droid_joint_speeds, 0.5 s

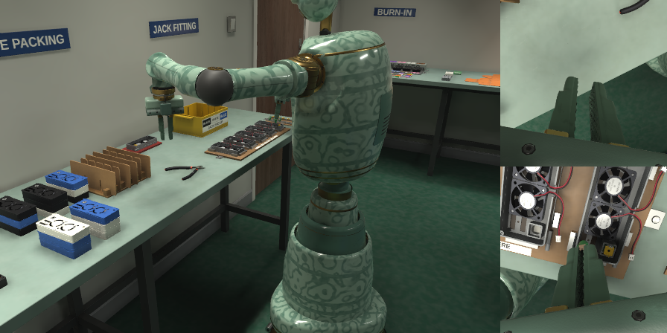R joints 86 79 -96 127 -131 83 2, 389 -334 80, 13 6 -99, 43 -90 0, 3. L joints 110 75 -99 107 -123 110 -50, 441 410 193, 1 0 -100, -72 -70 -1, 13. Torso joints 302. Base. Camera -357 1397 607, 42 -82 -38, -89 -46 0

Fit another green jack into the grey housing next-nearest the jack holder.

[-0.14, -0.33, -0.04, 0.21, -0.56, 0.20, 1.39, 1.00, 0.00, 0.00, 0.00, 0.00, 0.00, 0.00, 0.00, 0.88, 0.000, 0.000, 0.000, 0.000]
